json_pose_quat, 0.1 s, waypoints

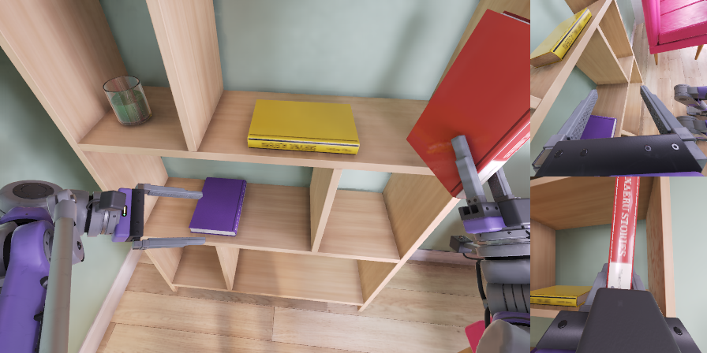R 443 -288 1029, 88 16 44, 23 -97 -11, 32. L 359 168 879, 40 -77 -51, -91 -25 -33, 80. Head 6 46. Camera 88 8 1291, 69 7 -72, 10 -99 0
{"right": {"position": [0.443, -0.288, 1.029], "rotation": [0.126, -0.530, -0.017, -0.839], "gripper": 0.032}, "left": {"position": [0.359, 0.168, 0.879], "rotation": [0.172, 0.641, -0.586, 0.466], "gripper": 0.080}, "head": [0.101, 0.808]}

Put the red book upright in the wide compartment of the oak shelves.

{"right": {"position": [0.507, -0.331, 1.017], "rotation": [0.011, -0.528, -0.002, -0.849], "gripper": 0.000}}
